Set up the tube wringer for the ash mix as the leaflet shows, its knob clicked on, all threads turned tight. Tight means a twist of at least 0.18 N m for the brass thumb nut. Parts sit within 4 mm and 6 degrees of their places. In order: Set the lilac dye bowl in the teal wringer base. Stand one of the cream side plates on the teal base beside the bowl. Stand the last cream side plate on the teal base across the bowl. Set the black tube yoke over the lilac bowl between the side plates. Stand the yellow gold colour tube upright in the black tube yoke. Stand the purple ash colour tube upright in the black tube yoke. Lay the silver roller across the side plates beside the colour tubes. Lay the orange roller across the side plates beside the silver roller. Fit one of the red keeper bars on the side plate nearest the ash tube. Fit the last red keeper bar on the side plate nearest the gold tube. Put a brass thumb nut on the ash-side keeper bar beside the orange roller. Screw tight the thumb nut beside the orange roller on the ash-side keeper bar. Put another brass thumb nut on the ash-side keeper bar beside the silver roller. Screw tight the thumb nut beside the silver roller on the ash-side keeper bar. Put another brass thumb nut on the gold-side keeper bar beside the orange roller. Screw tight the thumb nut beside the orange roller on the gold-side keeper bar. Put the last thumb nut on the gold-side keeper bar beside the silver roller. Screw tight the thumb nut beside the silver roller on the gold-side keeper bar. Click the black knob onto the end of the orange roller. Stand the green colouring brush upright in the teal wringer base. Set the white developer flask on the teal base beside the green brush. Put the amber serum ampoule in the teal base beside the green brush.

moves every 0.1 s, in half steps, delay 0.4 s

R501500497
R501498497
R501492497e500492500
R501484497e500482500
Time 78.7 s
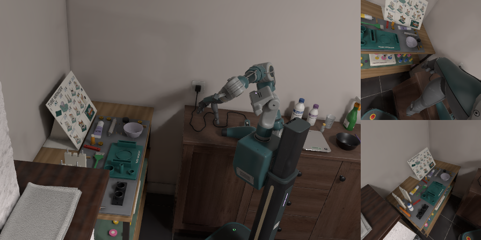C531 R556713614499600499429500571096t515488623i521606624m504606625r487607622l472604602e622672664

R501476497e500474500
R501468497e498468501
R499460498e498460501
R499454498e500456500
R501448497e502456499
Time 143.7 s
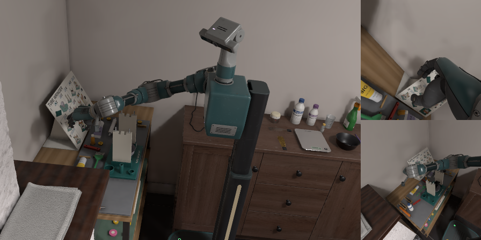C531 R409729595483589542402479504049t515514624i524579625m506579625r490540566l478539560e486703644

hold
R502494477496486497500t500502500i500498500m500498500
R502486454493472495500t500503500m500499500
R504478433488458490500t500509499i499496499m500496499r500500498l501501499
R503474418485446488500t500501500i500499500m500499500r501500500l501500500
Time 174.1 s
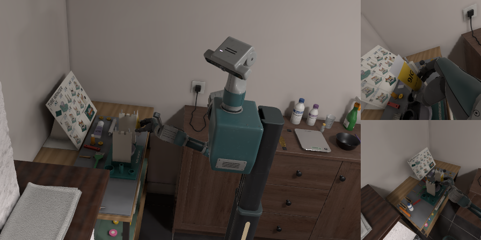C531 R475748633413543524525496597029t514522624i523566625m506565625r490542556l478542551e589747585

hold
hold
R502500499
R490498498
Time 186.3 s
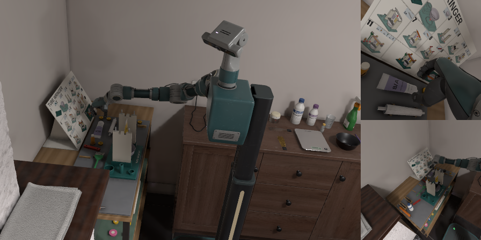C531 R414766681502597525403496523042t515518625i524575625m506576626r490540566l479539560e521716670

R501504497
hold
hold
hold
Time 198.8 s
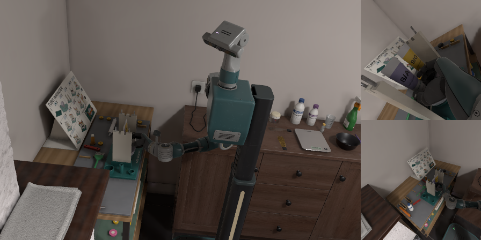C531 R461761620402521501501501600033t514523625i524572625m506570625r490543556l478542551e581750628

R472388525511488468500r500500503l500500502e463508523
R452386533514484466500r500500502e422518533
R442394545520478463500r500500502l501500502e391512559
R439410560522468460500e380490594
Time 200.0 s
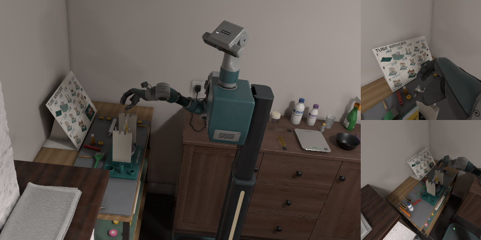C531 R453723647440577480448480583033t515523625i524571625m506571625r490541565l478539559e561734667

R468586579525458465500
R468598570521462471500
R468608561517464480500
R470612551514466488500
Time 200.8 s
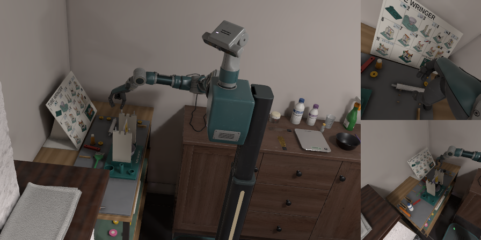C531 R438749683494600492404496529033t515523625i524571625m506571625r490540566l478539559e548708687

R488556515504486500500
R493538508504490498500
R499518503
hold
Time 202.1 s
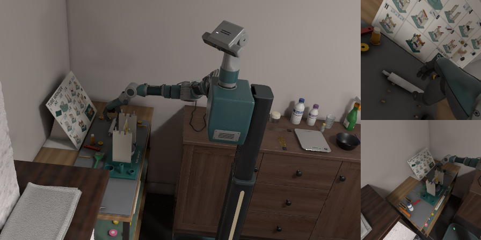C531 R430777693498600500400498505036t515521625i524572625m506572625r490540566l478539559e536717678

R504512498
hold
hold
hold
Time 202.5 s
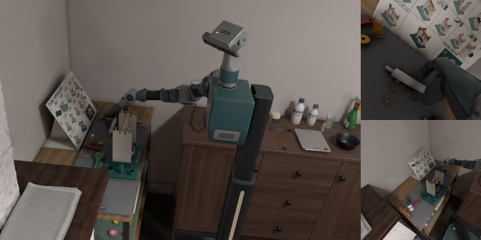C531 R430786693498600499400498505038t515520625i524573625m506573625r490540566l478539559e533720675

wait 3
Rt500506500i500495500m500495500
hold
Rt500506500i500495500m500495500
Rt500505500i500495500m500495500
Rt500505500i500495500m500495500
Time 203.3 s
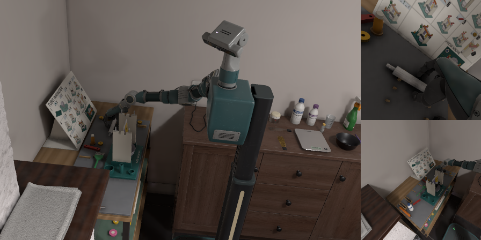C531 R430788693498600500400498505038t515520625i524573625m506573625r490540566l478539559e533720674

Rt500505500i500494500m500495500
Rt500505500i500494500m500495500
Rt500503499i499498499m500498499
Rt501510497i499496498m500496498r500501498l501500499
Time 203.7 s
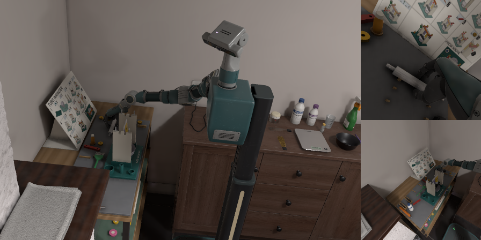C531 R430788693498600500400498505024t515527625i524567626m506567625r490540566l478539559e533720674

Rt502516494i498493497m500493496r500500497l501500497
R503490496t502518494i499492497r500500497
R501474497i499491498m499492497r500500497l500500497
R502460499r500500497
R502452499r500500497l500500498
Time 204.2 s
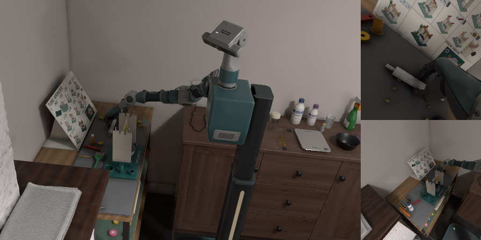C531 R430788693498600500400498505018t515530625i524563625m506564625r490540566l479539559e533720674

R503458496r500500497l501501498
R501474497
Rt501517495r500501497l500501498
hold
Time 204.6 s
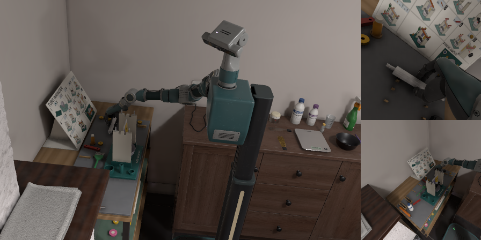C531 R430784693498600500400498505017t515532624i524563626m506563625r490540562l479540556e534719676

hold
R503476483501504493500r499501499l500501498
R503454465502508481500
R502432445505512470500
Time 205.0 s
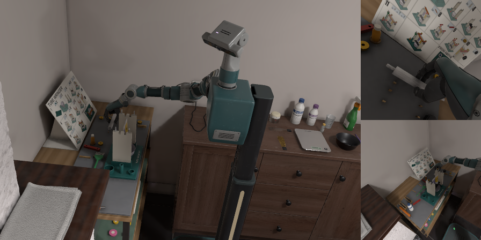C531 R430779693498600500400498505017t515531624i524563626m506563625r490540559l479541553e535717678

R500420433505518462500i498491497r500502499
R500408424505520457500
R502402420506520454500
R506400419507520452500
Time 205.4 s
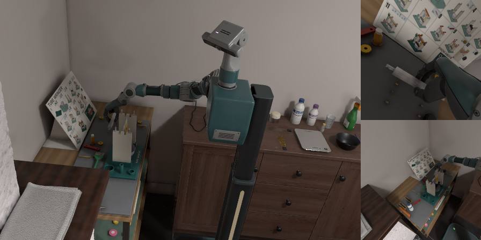C531 R431775690504600500400504508017t515531624i524563626m506563625r490541557l478542551e534716678

R510400419509518451500
R513402419508516449500
R518406419509516451500e412444441
R517422431508512458500e432428463
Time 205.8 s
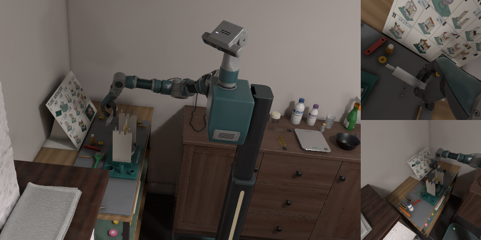C531 R432757675533594501408532521017t515532624i523563626m506563625r490543556l478542551e521710675

R517438444505506466500e453410488
R519448457503506471500e463398498
R526448453500502473500e470394497
R542446436495494471500e480398496
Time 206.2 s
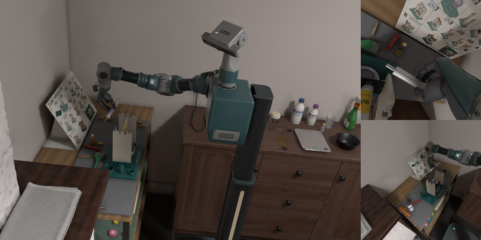C531 R435738659563577499427560534017t515532624i523563626m506563625r490543556l478542551e503701664

R554454421485484479500e494414505
R557488413468478494500e514446524
R550522421456478506500e527480536
R534544438458484510500
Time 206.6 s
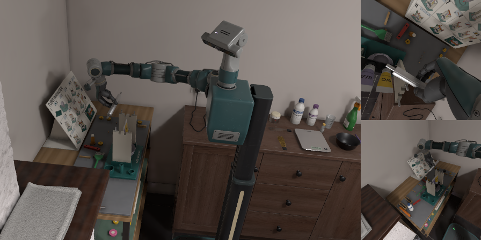C531 R440726649579562499443573538017t515532624i523563626m506563625r490543556l478542551e495682663

R518550455469492509500
R507548474482498505500
R505536488492500502500
R504518496
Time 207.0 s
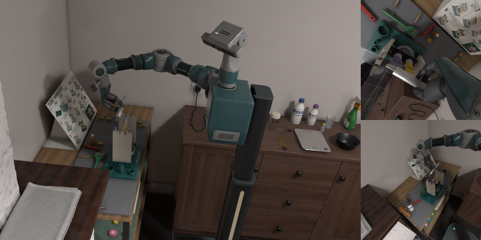C531 R450722632583556500444581516017t515532624i523563626m506563625r490543556l478542551e497670668

R504504498
hold
hold
R501500497
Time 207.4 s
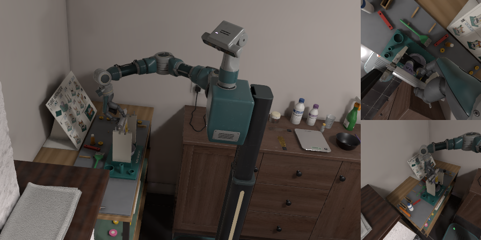C531 R452732627580559495441581502017t515532624i523563626m506564625r490543556l478542551e499675670

R503502496
R503506496
R504508498
R504510498
R504510498
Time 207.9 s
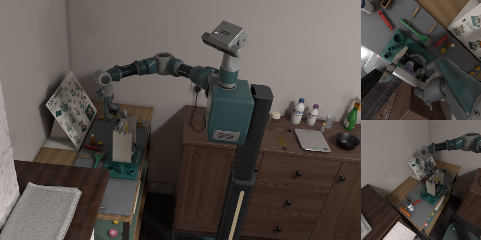C531 R452733627580559494441580502017t515532624i523563626m506564625r490543556l478542551e499675670

R502510499
R501510497
R501510497t501516495
R503510496
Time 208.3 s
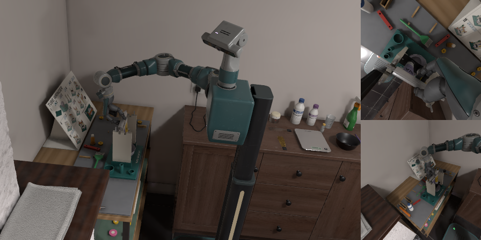C531 R452735626580559494441580502017t515532624i523563626m506564625r490543556l478542551e499676670

R504510498
R504510498
R502508499
R504498498
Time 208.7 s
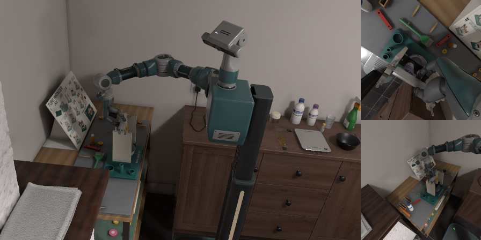C531 R452737626580559494441581502017t515532624i523563626m506564625r490543556l478542551e499677670

hold
R502498499
hold
R503498496
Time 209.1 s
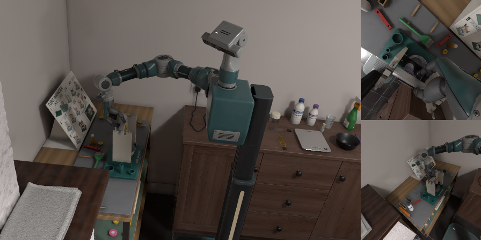C531 R452739626580559494441580502017t514531624i523562625m506563625r490543556l478542551e499678670

hold
Rt501514496i500493498m500494498
Rt500506498i500497499m500497499
Rt500499500i500501500m500501500
Rt500499500
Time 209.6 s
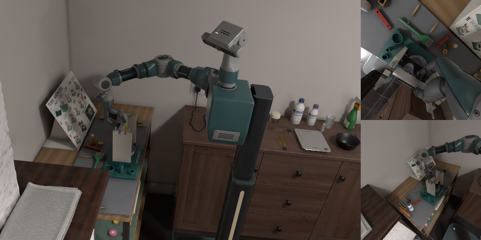C531 R452739626580559494441580502017t514531624i523563625m506563625r490543556l478542551e499678670

Rt500498500i499502500m500502500
Rt500498500i500502500m500502500
Rt500495500i500504500m500504500
Rt500496500r500499502l500499501
Rr500498506l501498505
Rr500499504l500498504
R502498499t501500500r500497504l501499506
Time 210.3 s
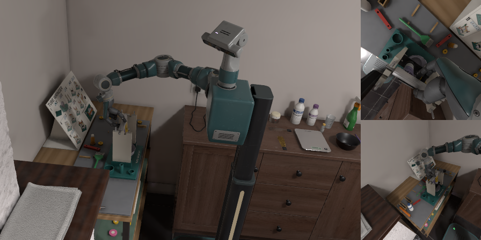C531 R452739626580559494441580502022t514528624i523565626m506566625r490543556l478542551e499678670

R491488500r500498504
R478474500l501500504
R465464497l500500502
R462460497r500500502
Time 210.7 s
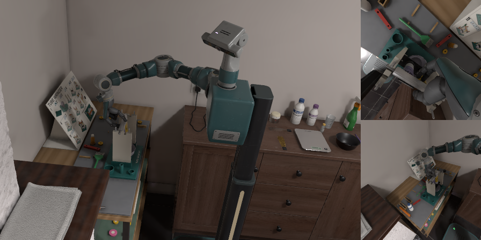C531 R452739626580559494441580502029t514525624i523569626m506569625r490541560l478540554e499678670

R474472497r500501501
R491486500r500501501
hold
hold
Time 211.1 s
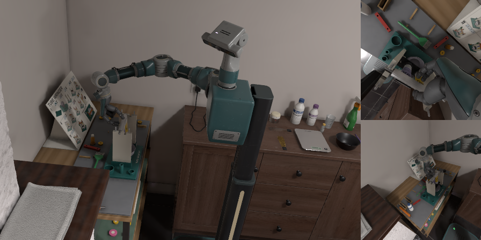C531 R448735627580559494441580502029t515525624i523569626m506569625r490539564l479539559e497677667

hold
hold
R503500496
R503502496
